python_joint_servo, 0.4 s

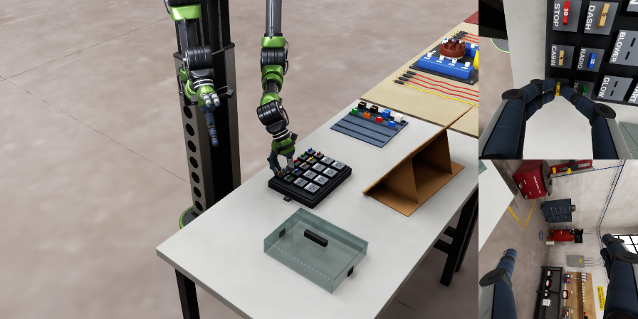R joints 31 -1 141 0 -100 0, 504 -470 1258, 85 -49 -17, 15 -8 99, 126, tips 0 -75 146, 12 74 147, -12 74 147. L joints -48 19 71 -28 -70 -122, 465 -147 894, -11 -1 -99, 99 9 -11, 8, tips 0 13 145, 12 -13 146, -12 -12 146. Torso joints 763. Base. Camera 1425 -1189 1966, -61 54 -58, 68 73 -4
right.servo_j([0.535, -0.017, 2.461, 0.006, -1.741, -0.009])
right.gripper.move(0.126)
right.move_thumb(0.000, -0.075, 0.146)
right.move_index(0.012, 0.074, 0.147)
right.move_middle(-0.012, 0.074, 0.147)
left.servo_j([-0.835, 0.335, 1.232, -0.496, -1.226, -2.124])
left.gripper.move(0.008)
left.move_thumb(0.000, 0.013, 0.145)
left.move_index(0.012, -0.013, 0.146)
left.move_middle(-0.012, -0.012, 0.146)
torso.move(0.763)
base.move(0.000, 0.000, 0.000)

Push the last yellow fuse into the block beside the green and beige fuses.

left.servo_j([-0.834, 0.334, 1.241, -0.494, -1.231, -2.129])
left.gripper.move(0.012)
left.move_thumb(0.000, 0.015, 0.146)
left.move_middle(-0.012, -0.013, 0.146)
